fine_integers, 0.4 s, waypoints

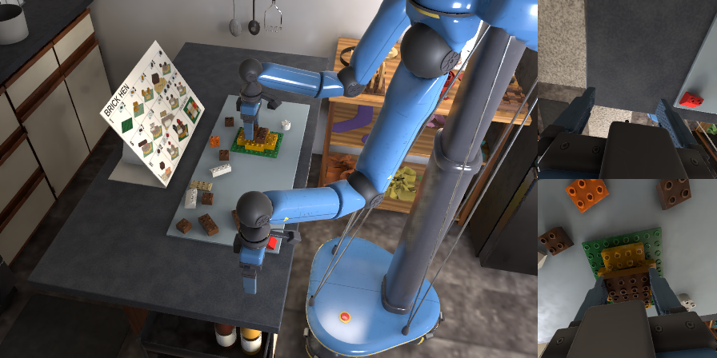R 509 -89 972, 0 0 -100, -2 -100 0, 62. L 380 470 998, 0 0 -100, 0 -100 0, 94. Base. Camera 251 1058 1910, 12 -70 -71, -98 -19 2
50935,-8865,97245,-31373,364,70,6239,37972,46955,99811,31411,-1,16,9400,0,0,0

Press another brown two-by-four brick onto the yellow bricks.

50670,-8824,96348,-31368,364,210,5244,37960,46941,99822,31413,-1,21,9400,-8,2,1
